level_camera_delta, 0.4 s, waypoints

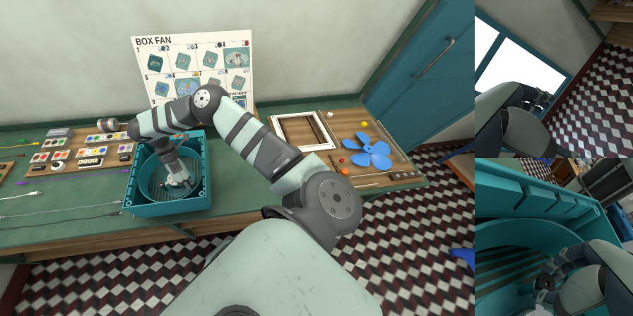R -191 576 264, -1 100 0, 55 1 -84, 17, tips 13 23 104, 21 53 104, 5 53 105, -9 36 47. L -491 469 -403, 0 100 0, 100 0 6, 81, tips 13 10 103, 18 -89 104, 3 -89 105, -11 -90 102. Base. Head -43 57. Camera 638, 0 84 54, 100 0 0

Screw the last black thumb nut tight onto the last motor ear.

R500498500500420500506t500496500i499504500m500504500r500499500 L500500498500500500500 B500500500 E502500
